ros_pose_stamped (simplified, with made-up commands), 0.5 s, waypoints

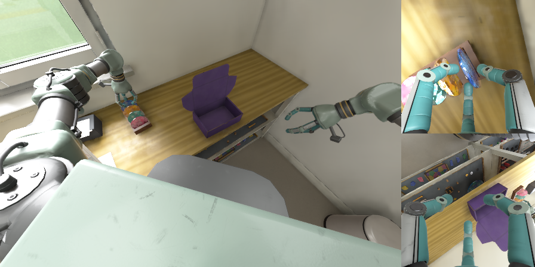R 504 -279 179, -2 57 -82, 4 82 57, 62, tips 0 -39 147, 34 20 146, -34 19 146. L 515 571 86, -14 10 -98, 61 79 0, 37, tips 0 27 147, 23 -13 147, -23 -13 147. Base. Head 15 59. Camera 92 18 662, 49 13 -86, 26 -97 0
right_pose: {position: {x: 0.5038, y: -0.2794, z: 0.1795}, orientation: {x: -0.015, y: -0.953, z: -0.301, w: 0.016}}
right_gripper: {position: 0.0622}
right_thumb: {thumb_x: 0.0000, thumb_y: -0.0394, thumb_z: 0.1469}
right_index: {index_x: 0.0336, index_y: 0.0196, index_z: 0.1464}
right_middle: {middle_x: -0.0338, middle_y: 0.0195, middle_z: 0.1465}
left_pose: {position: {x: 0.5151, y: 0.5705, z: 0.0857}, orientation: {x: -0.324, y: -0.942, z: -0.027, w: 0.082}}
left_gripper: {position: 0.0371}
left_thumb: {thumb_x: 0.0000, thumb_y: 0.0266, thumb_z: 0.1467}
left_index: {index_x: 0.0230, index_y: -0.0133, index_z: 0.1465}
left_middle: {middle_x: -0.0231, middle_y: -0.0129, middle_z: 0.1466}
base: {forward: 0.0000, left: 0.0000, turn_left: 0.000}
head: {pan: 0.261, tilt: 1.032}

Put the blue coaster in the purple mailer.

right_pose: {position: {x: 0.5036, y: -0.2795, z: 0.1796}, orientation: {x: -0.015, y: -0.953, z: -0.302, w: 0.015}}
right_gripper: {position: 0.0623}
right_thumb: {thumb_x: 0.0000, thumb_y: -0.0395, thumb_z: 0.1469}
right_index: {index_x: 0.0338, index_y: 0.0196, index_z: 0.1464}
right_middle: {middle_x: -0.0339, middle_y: 0.0195, middle_z: 0.1464}
left_pose: {position: {x: 0.5149, y: 0.5709, z: 0.0828}, orientation: {x: -0.323, y: -0.942, z: -0.028, w: 0.081}}
left_gripper: {position: 0.0281}
left_thumb: {thumb_x: 0.0000, thumb_y: 0.0216, thumb_z: 0.1467}
left_index: {index_x: 0.0190, index_y: -0.0113, index_z: 0.1465}
left_middle: {middle_x: -0.0191, middle_y: -0.0109, middle_z: 0.1466}
base: {forward: 0.0000, left: 0.0001, turn_left: 0.000}
head: {pan: 0.259, tilt: 1.032}
